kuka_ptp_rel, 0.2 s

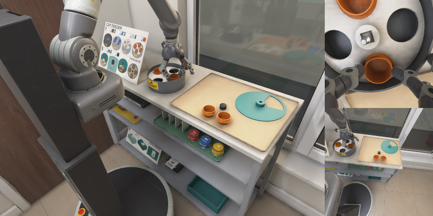R joints -11 35 -14 118 8 32 -1, 530 -12 85, 2 -1 -100, 92 -39 2, 48, tips 0 -38 176, 30 95 176, 0 34 178, -30 94 177. Torso joints 824. Base. Camera -212 -649 649, 54 56 -63, 66 -75 -9

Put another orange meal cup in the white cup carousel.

PTP_REL {A1 0.17, A2 0.41, A3 0.26, A4 0.18, A5 0.41, A6 -0.76, A7 0.03}
GRIP(34.0)
SET_thumb({thumb_x 0.0, thumb_y -6.5, thumb_z 0.2})
SET_middle({middle_x 0.0, middle_y 10.8, middle_z 2.9})
